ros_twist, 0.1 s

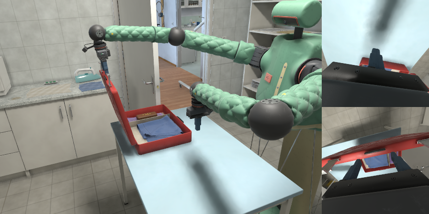R 1025 -315 466, -7 -2 -100, 17 -99 0, 85. L 583 23 203, 0 0 -100, 99 17 0, 0. Base. Camera 957 1034 808, -16 -90 -41, -98 20 -4

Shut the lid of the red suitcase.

right_twist: {linear: {x: 0.003, y: 0.000, z: -0.022}, angular: {x: 0.00, y: 0.00, z: 0.00}}
right_gripper: {position: 0.085}
left_twist: {linear: {x: 0.004, y: 0.001, z: -0.003}, angular: {x: 0.00, y: 0.00, z: 0.00}}
left_gripper: {position: 0.000}
cmd_vel: {linear: {x: 0.000, y: 0.000}, angular: {z: 0.00}}
